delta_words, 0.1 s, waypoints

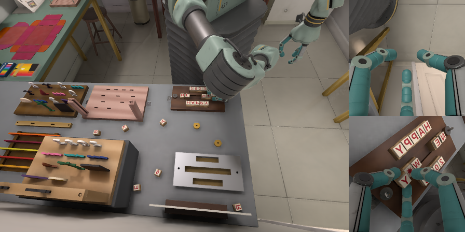R 130 599 441, -64 77 -5, -29 -18 94, 24, tips 0 -21 146, 15 8 145, -18 11 146. L 470 531 580, 0 100 0, 90 0 43, 39, tips 0 27 147, 24 -13 147, -23 -14 147. Base. Camera 640, -6 87 49, 100 7 0

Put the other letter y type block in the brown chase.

R left 2 down 3 near 1 tipaway 6 close 15t500502499i500500500m503497499 L left 1 up 1 away 1 tipaway 0 close 1t500500500i500500500m500500500 B499500500
